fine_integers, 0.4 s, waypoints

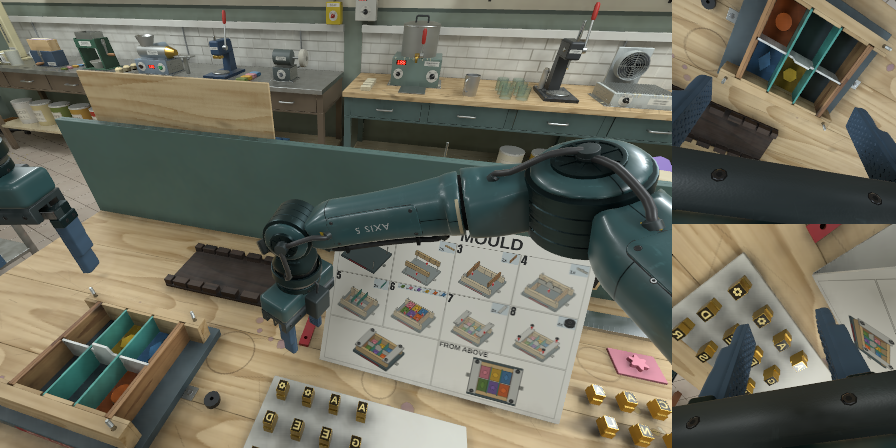R 448 53 136, 0 -1 -100, 81 -59 0, 51. L 422 372 315, 1 0 -100, 0 100 0, 110. Base. Head 0 36. Camera 117 1 594, 81 0 -59, 0 -100 0
44792,5304,13616,27932,14286,-118,5054,42160,37157,31517,-27,31344,-31,11000,0,0,0,-16,6279

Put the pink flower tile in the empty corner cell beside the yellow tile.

40730,-9908,13826,29482,10706,-25,4554,42141,37080,31566,-26,31339,-26,11000,-4,-32,-3,-14,6274
